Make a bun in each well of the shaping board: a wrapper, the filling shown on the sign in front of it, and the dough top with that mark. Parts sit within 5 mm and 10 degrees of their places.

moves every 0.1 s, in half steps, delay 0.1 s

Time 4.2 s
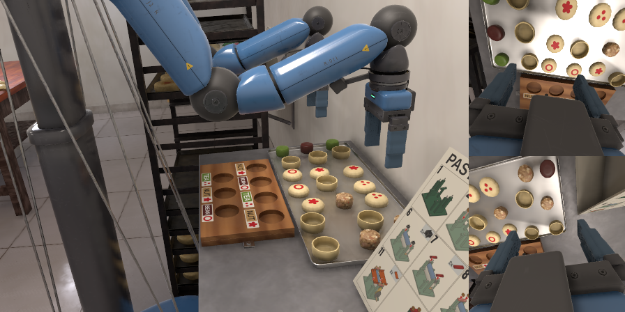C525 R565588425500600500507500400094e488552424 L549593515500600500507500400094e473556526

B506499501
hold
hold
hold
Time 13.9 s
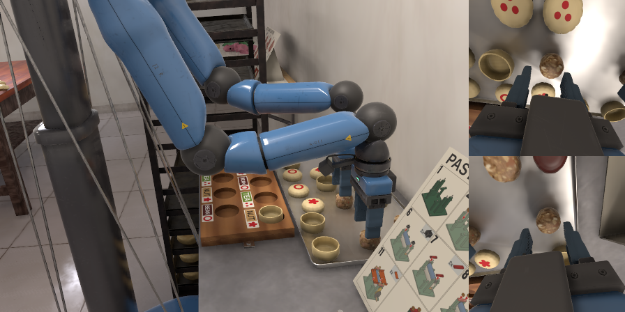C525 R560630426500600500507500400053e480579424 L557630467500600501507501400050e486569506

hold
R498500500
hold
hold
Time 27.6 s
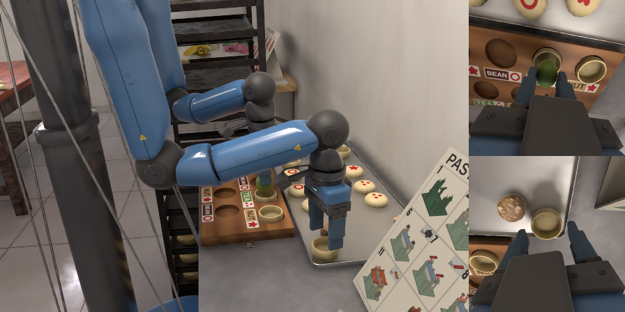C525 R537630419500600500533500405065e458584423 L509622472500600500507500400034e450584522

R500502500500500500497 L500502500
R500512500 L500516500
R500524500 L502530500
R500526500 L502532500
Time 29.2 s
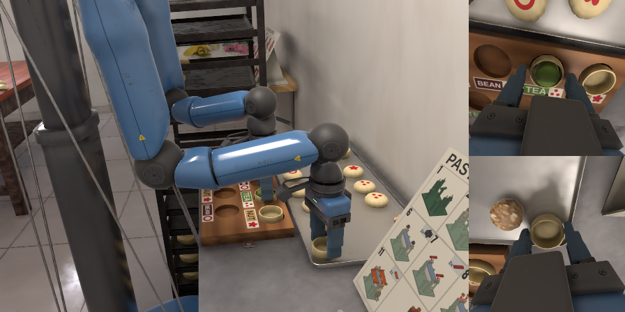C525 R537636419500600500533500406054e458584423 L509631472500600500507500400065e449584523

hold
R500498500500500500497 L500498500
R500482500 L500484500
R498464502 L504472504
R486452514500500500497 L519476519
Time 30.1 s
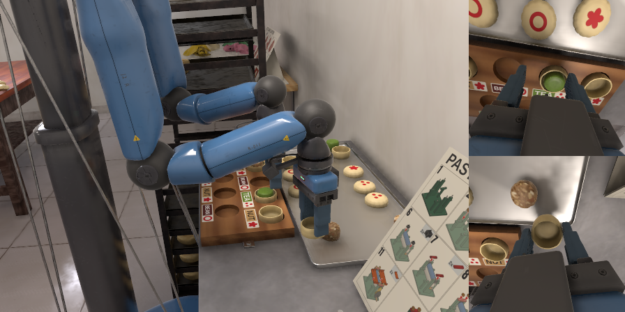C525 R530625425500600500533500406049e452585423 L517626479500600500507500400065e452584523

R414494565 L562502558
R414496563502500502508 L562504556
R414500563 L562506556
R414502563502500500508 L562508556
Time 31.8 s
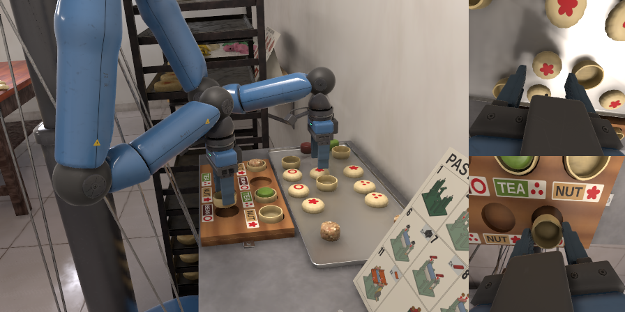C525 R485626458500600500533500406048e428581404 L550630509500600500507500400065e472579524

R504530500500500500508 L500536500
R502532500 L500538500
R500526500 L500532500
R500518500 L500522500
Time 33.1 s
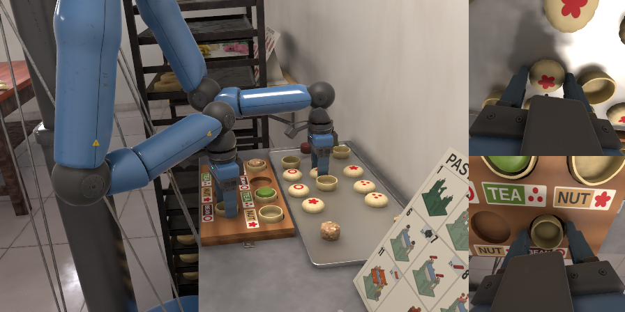C525 R485634459500600500533500406065e427581404 L550639509500600500507500400059e472579524

hold
L500500500500500500497
hold
R500496500 L500498500
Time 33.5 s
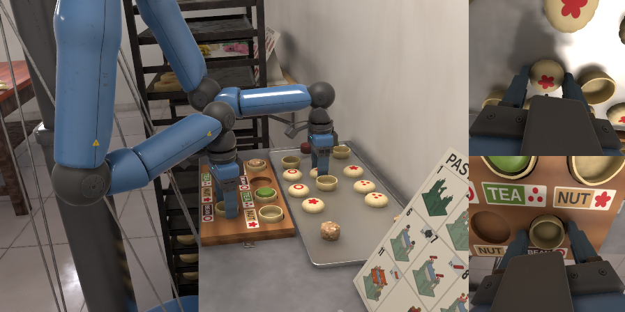C525 R485634459500600500533500406065e427580404 L550639509500600500507500400055e472579524

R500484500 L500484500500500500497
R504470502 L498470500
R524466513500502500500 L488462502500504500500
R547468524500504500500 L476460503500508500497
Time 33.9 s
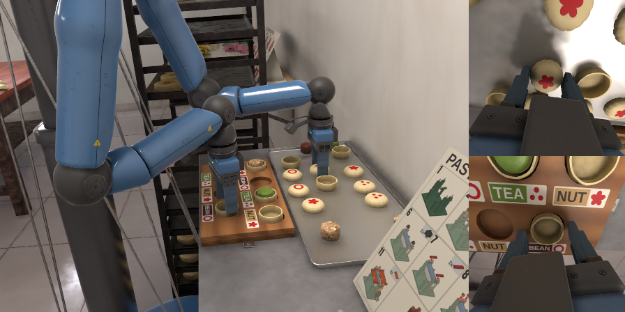C525 R486629459500600500533500405065e428581404 L550635509500600500507500400052e472579524

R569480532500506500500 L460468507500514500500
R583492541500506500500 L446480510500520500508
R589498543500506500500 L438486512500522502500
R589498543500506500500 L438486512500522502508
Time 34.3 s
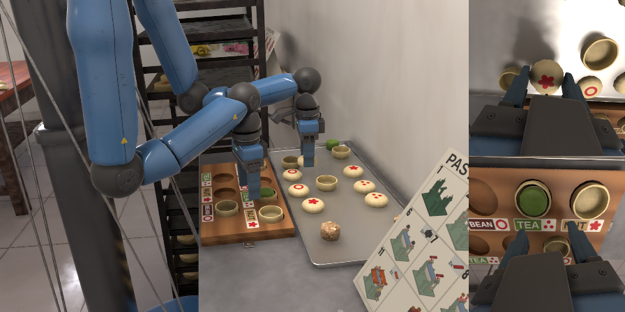C525 R502626467500600500529500404065e439584416 L540629510501600500495500400053e464582526

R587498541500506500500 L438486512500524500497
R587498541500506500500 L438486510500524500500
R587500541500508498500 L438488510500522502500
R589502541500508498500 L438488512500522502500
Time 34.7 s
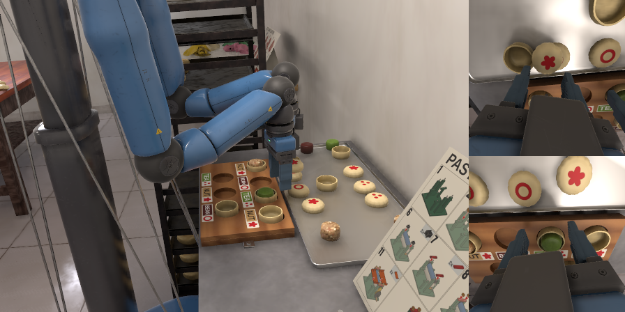C525 R522626476499600500524500403065e456584429 L526626513500600500477500403052e451584529

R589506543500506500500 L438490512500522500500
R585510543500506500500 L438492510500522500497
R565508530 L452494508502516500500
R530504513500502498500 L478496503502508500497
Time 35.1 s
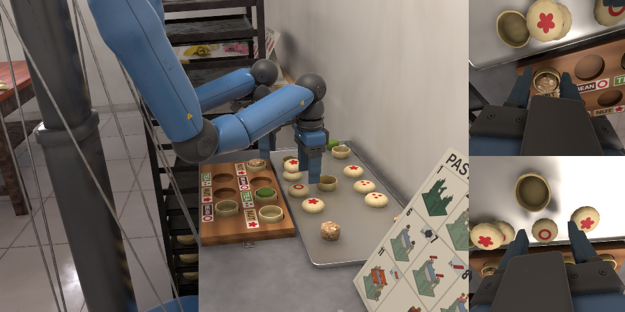C525 R540628485499600500519500402065e473580440 L513623515500600500461500408046e438585531

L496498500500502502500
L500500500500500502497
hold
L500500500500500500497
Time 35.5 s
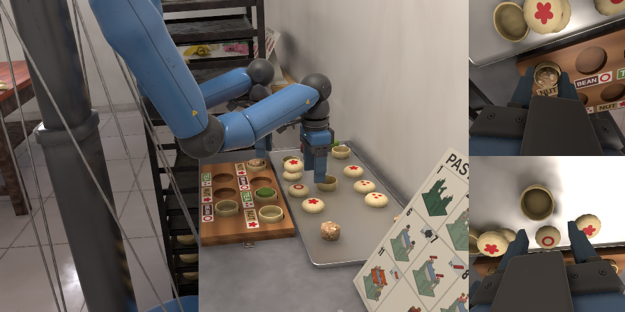C525 R542628486500600500518500402065e476578442 L511623516500600500459500409040e436585532

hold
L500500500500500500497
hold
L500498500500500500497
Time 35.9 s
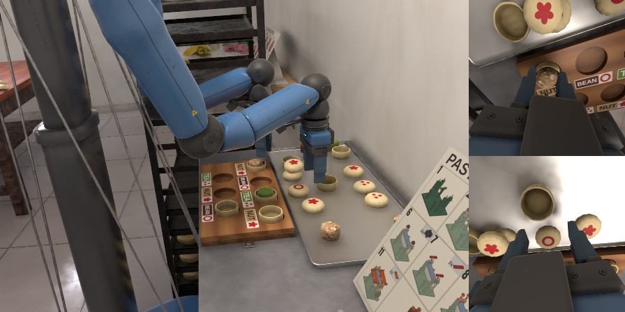C525 R542628486500600500518500402065e476578442 L511623516500600500459500409034e436585532

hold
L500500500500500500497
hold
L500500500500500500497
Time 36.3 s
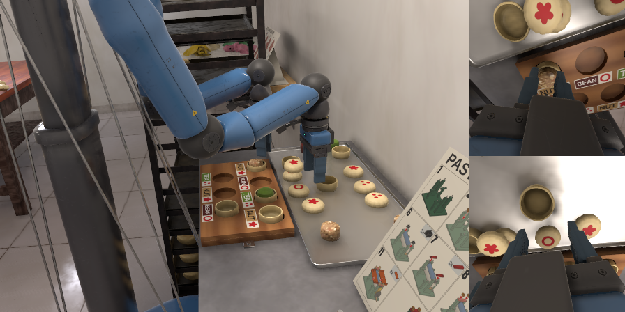C525 R542628486500600500518500402065e476578442 L511623516500600500459500409028e436585532

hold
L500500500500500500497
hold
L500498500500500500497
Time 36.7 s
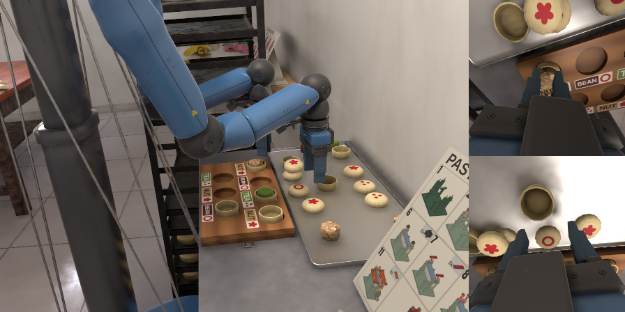C525 R542628486500600500518500402065e476578442 L511623516500600500459500409022e436585532

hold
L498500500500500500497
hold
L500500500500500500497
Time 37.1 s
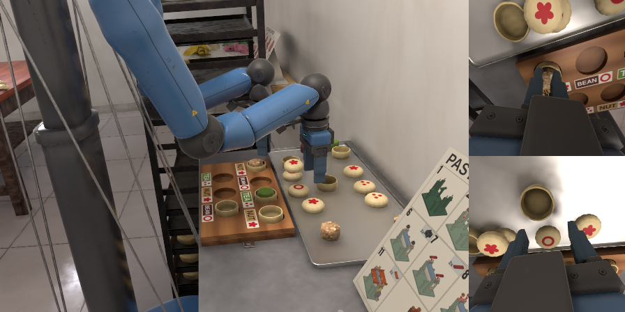C525 R542628486500600500518500402065e476578442 L511623516500600500459500409016e436585532

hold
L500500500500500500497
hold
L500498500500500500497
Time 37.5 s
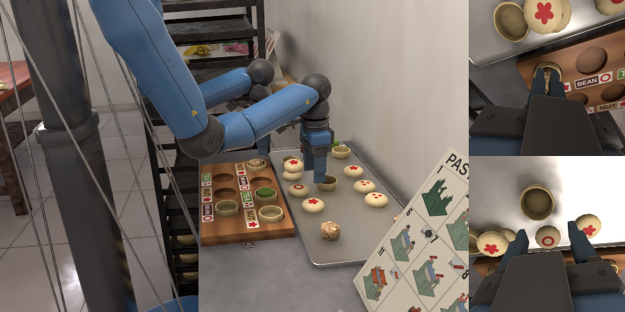C525 R542628486500600500518500402065e476578442 L511623516500600500459500409010e436585532

hold
L500500500500500500497
R500498492500498500497 L506500498500500500540
R501496470500494500500 L520502495500500500540
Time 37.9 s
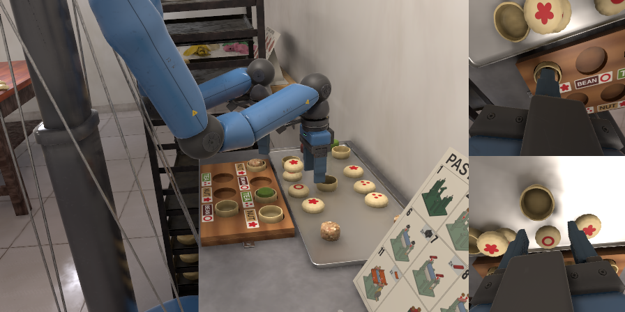C525 R542628485500600500519500402065e476578442 L511623516500600500459500409000e436585532

R500498444500490500500 L538504489500500500540
R501500420500486500500 L557506484500500498540
R501500406500484500500 L567508482500500498540
R501502402500482500497 L563510484500500500534
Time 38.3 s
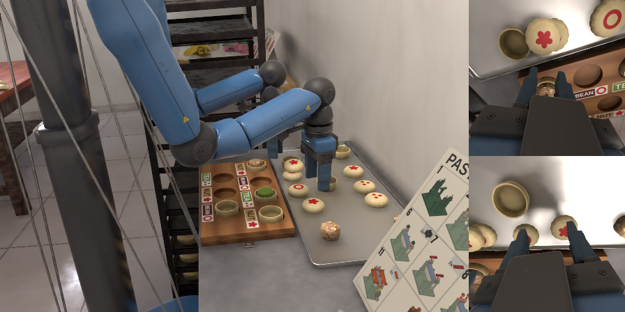C525 R542628472500600500527500404062e473581437 L521625513500600500459500409038e443585530

R499504400500482500500 L552510488
R499504402498482500497 L538508491
R499504406498482500500 L522504495
R499504412498484500497
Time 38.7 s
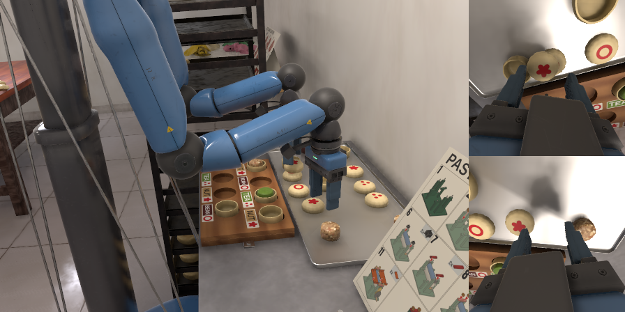C525 R543628450500600500540501408056e467583429 L532627511500600500459500409065e455584528

R500504426498488498500 L502500500
R502506446498490500497 L500500500
R501504468500494500500
R500502486
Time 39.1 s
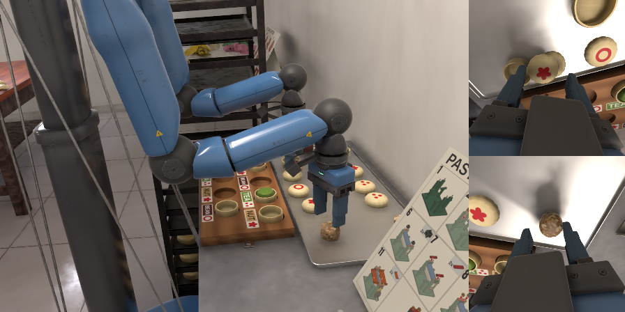C525 R542630435500600500548500412050e464584426 L532627510500600500459500409065e456584527

hold
R500500500498500500500
hold
hold
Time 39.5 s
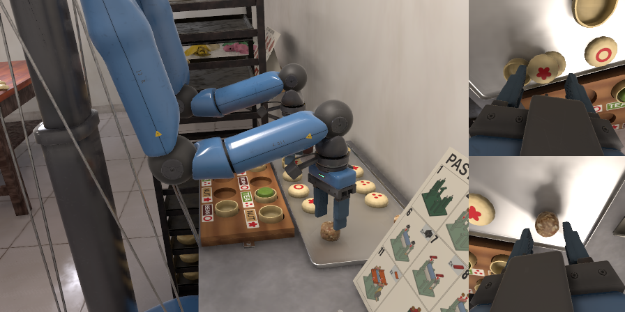C525 R542630434500600500549500413050e464584425 L532627511500600500459500409065e455584527

R500508500500500500497 L500512506512500500497
R502516500 L500524510524500503500
R502518500 L500526508520500503500
R502516500500500500497 L500522504512500500500
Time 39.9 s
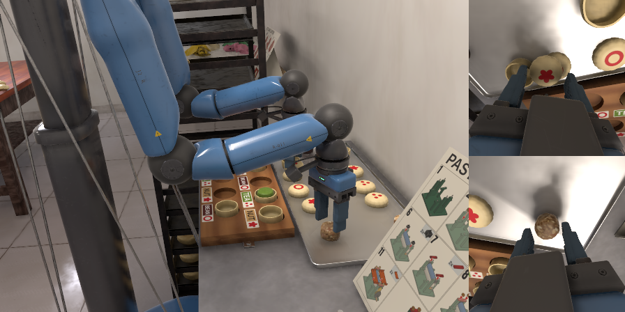C525 R543632434500600500549500413047e464584425 L532630512499599511459509409062e456583527

R500512500 L498516502
R498506500 L498510502
R498502500
hold
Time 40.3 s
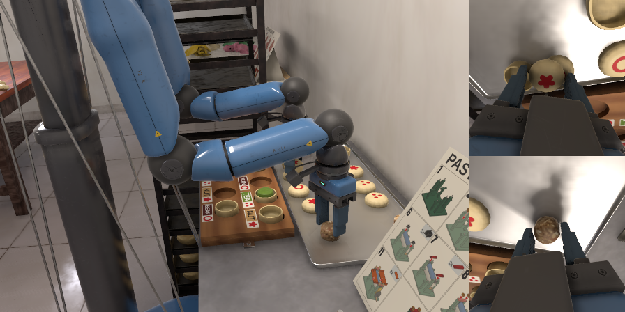C525 R543635434500600500549500413044e464584425 L532634512499599514459512410062e456583526

R500500500500500500497 L500500500500500500497
hold
R500500500500500500497
L500498500
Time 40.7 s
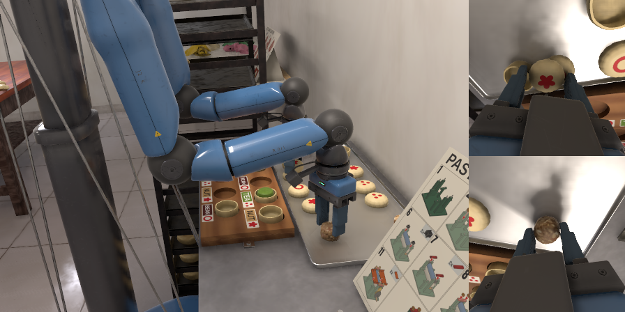C525 R543635434500600500549500413042e464584425 L532634512499599514459512410059e456583526

L500498500500500500497
hold
L500500500500500500497
hold
R500498500 L500496500
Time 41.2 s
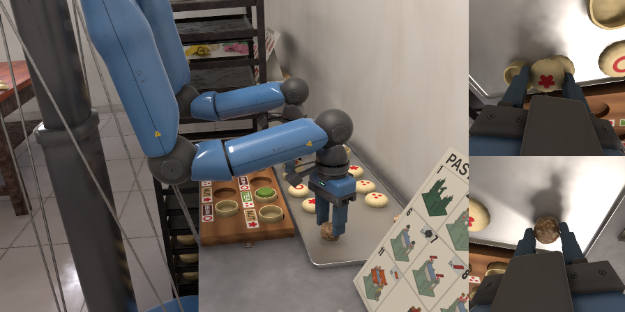C525 R543635434500600500549500413041e464584425 L532634512499599514459512410056e456583526

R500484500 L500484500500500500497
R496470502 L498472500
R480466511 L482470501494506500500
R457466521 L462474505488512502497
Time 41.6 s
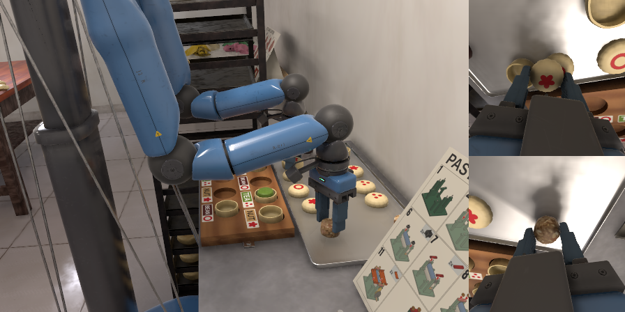C525 R543631434500600500549500413041e464584425 L532630512499599514459512409052e456583526

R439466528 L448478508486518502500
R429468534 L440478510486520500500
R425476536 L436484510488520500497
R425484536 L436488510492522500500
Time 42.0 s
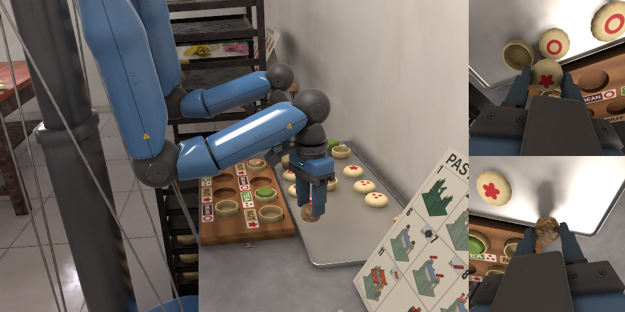C525 R531624440500600500549499413041e454585425 L522625514500600504448504414050e446585529

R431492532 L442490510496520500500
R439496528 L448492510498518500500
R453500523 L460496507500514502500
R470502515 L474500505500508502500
